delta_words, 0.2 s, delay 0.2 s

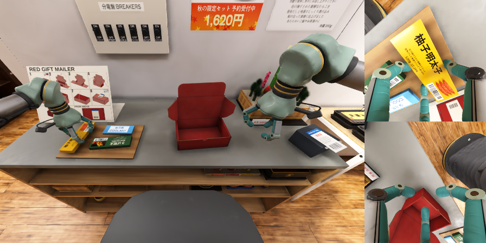R 273 323 314, 0 100 4, -90 2 -44, 46, tips 0 -31 133, 27 16 133, -27 16 133. L -481 459 408, 0 100 0, -100 0 4, 66, tips 0 48 146, 32 -20 146, -31 -20 146. Base. Head 0 42. Camera 497, 0 67 74, 100 0 0

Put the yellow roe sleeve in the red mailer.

R right 0 open 1t500500500i500500499m500500500 L right 81 up 61 near 26 cw 26 close 15t500479496i493516496m507516496 B500500500
